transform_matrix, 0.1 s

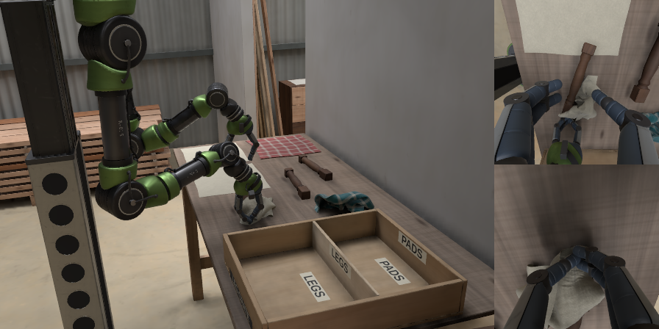R 423 -75 16, 0 0 -100, -100 4 0, 0, tips 0 -3 145, 12 3 146, -12 5 146. L 452 123 153, -1 0 -100, 100 -9 -1, 44, tips 0 32 145, 12 -30 147, -12 -30 147. Base. Camera 100 -1339 685, 23 91 -35, 96 -26 -4
right matrix: -0.038 -0.999 0.005 0.423 -0.999 0.038 0.001 -0.075 -0.002 -0.005 -1.000 0.016; gripper: 0.000; thumb: 0.000 -0.003 0.145; index: 0.012 0.003 0.146; middle: -0.012 0.005 0.146
left matrix: 0.089 0.996 -0.007 0.452 0.996 -0.089 0.003 0.123 0.003 -0.007 -1.000 0.153; gripper: 0.044; thumb: 0.000 0.032 0.145; index: 0.012 -0.030 0.147; middle: -0.012 -0.030 0.147
base: 0.000 0.000 0.000

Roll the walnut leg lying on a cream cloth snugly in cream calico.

right matrix: -0.038 -0.999 -0.001 0.421 -0.999 0.038 -0.001 -0.076 0.001 0.001 -1.000 0.012; thumb: 0.000 0.001 0.143; index: 0.012 0.000 0.145; middle: -0.012 0.003 0.145
left matrix: 0.132 0.991 0.001 0.453 0.991 -0.132 0.004 0.107 0.004 0.000 -1.000 0.122; gripper: 0.045
